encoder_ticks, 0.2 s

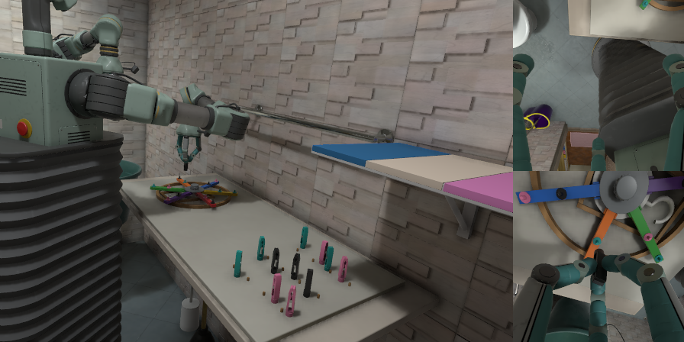R joints 78 38 -71 106 -141 129 60, 478 -178 970, -3 1 -100, -77 64 3, 9, tips 0 -10 145, 12 6 146, -12 6 146. L joints 107 20 -68 120 -110 132 -31, 326 54 1166, 0 0 -100, 0 -100 0, 142, tips 0 82 147, 71 -41 147, -71 -41 147. Torso joints 383. Base. Camera -642 -867 1279, 91 33 -25, 36 -93 10
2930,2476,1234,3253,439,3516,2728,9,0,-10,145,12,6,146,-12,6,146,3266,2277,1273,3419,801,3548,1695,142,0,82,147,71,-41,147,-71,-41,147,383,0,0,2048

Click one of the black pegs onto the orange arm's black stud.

2940,2392,1212,3159,434,3484,2690,0,0,2,139,-10,-3,132,11,-2,132,3266,2276,1273,3419,801,3547,1696,142,0,82,147,71,-41,147,-71,-41,147,383,0,0,2048
